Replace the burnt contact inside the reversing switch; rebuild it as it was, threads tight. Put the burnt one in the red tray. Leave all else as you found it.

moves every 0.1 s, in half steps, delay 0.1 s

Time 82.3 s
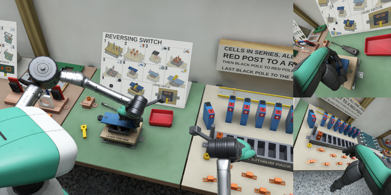C543 R553713396500600499568500573096t515488623i521606624m504606625r487607622l472604602e525703304 L473742468501600500552499415000t518464605i519445607m506455563r490457556l478458551e404665458

L497502493499402504500e556532477
L499502494500422502500
L499502494502452500500e524510488
L499502494500480500500
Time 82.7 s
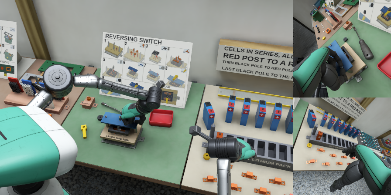C543 R553713397500600499568501573096t515488623i521606624m504606625r487607622l472604602e525703304 L473742468501600500593500463000t518464605i519445607m506455563r490457556l478458551e415671454

L499502496500496502500
hold
hold
L500498500
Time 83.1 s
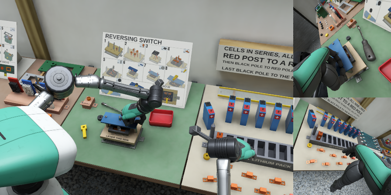C543 R553713396500600499568501573096t515488623i521606624m504606625r487607622l472604602e525703304 L473742468500600500594500467000t518465605i519445607m506455563r490457556l478458551e416672453

L502494502500506500500t500498500i500503499
L502494502500526500500t500501500i500500499
L500496500500550500500i500499499
L498498500500576500500t500502500i500499499e466468511
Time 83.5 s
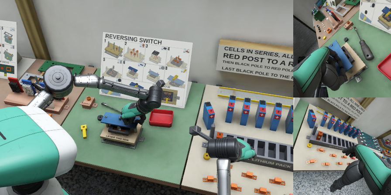C543 R553713396500600499568501573096t515488623i521606624m504606625r487607622l472604602e525703304 L473742468500600500590500456001t518465606i518443608m506455563r490457556l478458551e415671453

L498498500500596500500t500503500i500498500
L498498502500604502500t500503500i500498500e440464519
L500498502500606502500t500501500
L500500502498606500500i500497500m500501505r500502503l500501503e421476524
